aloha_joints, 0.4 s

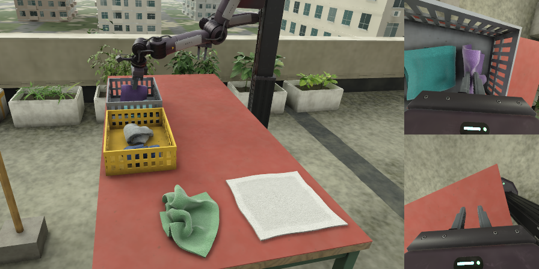R joints -43 -3 3 125 2 -79 86, 246 -238 927, 5 0 -100, -100 4 -5, 28. L joints 18 -3 33 68 -30 -76 15, 552 300 904, 24 -25 -94, 26 -92 31, 8. Torso joints 940. Base. Camera 218 1687 1391, 0 -89 -47, -100 -3 5
[0.320, -0.060, 0.583, 1.190, -0.524, -1.322, 0.257, 0.07, -0.746, -0.057, 0.050, 2.175, 0.034, -1.375, 1.500, 0.25, 0.940, 0.000, 0.000, 0.000]

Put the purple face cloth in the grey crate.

[0.364, -0.020, 0.727, 1.067, -0.592, -1.284, 0.186, 0.04, -0.746, -0.057, 0.050, 2.175, 0.035, -1.375, 1.501, 0.25, 0.940, 0.000, 0.000, 0.000]
